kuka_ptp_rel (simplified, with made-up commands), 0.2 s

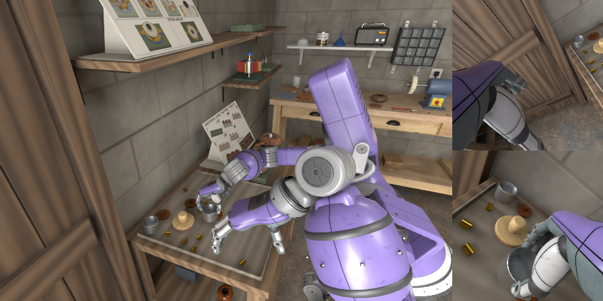R joints 103 20 -68 101 37 -102 76, 572 -13 927, 1 0 -100, 99 -17 1, 51, tips 15 11 124, 24 77 125, 7 77 125, -10 42 56. L joints 143 79 -52 114 97 -112 35, 370 351 1202, 0 0 -100, -100 0 0, 96, tips 15 12 123, 21 -106 124, 4 -106 125, -13 -107 122. Torso joints 358. Base. Camera 336 680 1592, 20 -85 -49, -98 -22 -2

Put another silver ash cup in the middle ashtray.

R: PTP_REL {A1 -1.18, A2 7.11, A3 2.94, A4 6.79, A5 2.52, A6 -1.41, A7 -1.64}
R: GRIP(36.8)
L: PTP_REL {A1 -0.08, A2 0.13, A3 -0.02, A4 -0.09, A5 -0.03, A6 0.10, A7 -0.19}
